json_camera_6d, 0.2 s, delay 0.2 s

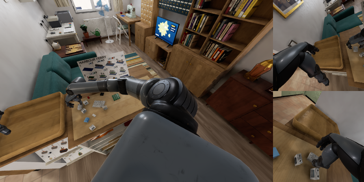R -478 107 726, 0 63 77, -96 21 -17, 47, tips 16 15 124, 26 78 125, 6 78 124, -13 40 67. L -519 121 346, 0 63 78, 85 41 -34, 96, tips 17 13 122, 29 -106 123, 6 -107 125, -18 -107 121. Base. Head -58 51. Camera 707, 0 -63 -78
{"right": {"position": [-0.478, 0.107, 0.726], "rotation": [0.273, 0.745, -0.609, -0.962, 0.211, -0.173], "gripper": 0.047, "thumb": [0.016, 0.015, 0.124], "index": [0.026, 0.078, 0.125], "middle": [0.006, 0.078, 0.124], "ring": [-0.013, 0.040, 0.067]}, "left": {"position": [-0.519, 0.121, 0.346], "rotation": [0.533, -0.656, 0.534, 0.846, 0.413, -0.338], "gripper": 0.096, "thumb": [0.017, 0.013, 0.122], "index": [0.029, -0.106, 0.123], "middle": [0.006, -0.107, 0.125], "ring": [-0.018, -0.107, 0.121]}, "base": [0.000, 0.000, 0.000], "head": [-1.007, 0.888]}

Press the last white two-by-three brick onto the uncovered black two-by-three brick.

{"right": {"position": [-0.478, 0.120, 0.745], "rotation": [0.259, 0.749, -0.610, -0.966, 0.194, -0.171], "gripper": 0.046, "thumb": [0.016, 0.015, 0.124], "index": [0.026, 0.078, 0.125], "middle": [0.006, 0.078, 0.124], "ring": [-0.013, 0.040, 0.067]}, "left": {"position": [-0.519, 0.121, 0.346], "rotation": [0.533, -0.656, 0.534, 0.846, 0.413, -0.337], "gripper": 0.096, "thumb": [0.017, 0.013, 0.122], "index": [0.029, -0.106, 0.123], "middle": [0.006, -0.107, 0.125], "ring": [-0.018, -0.107, 0.121]}, "base": [0.000, 0.000, 0.000], "head": [-1.007, 0.888]}
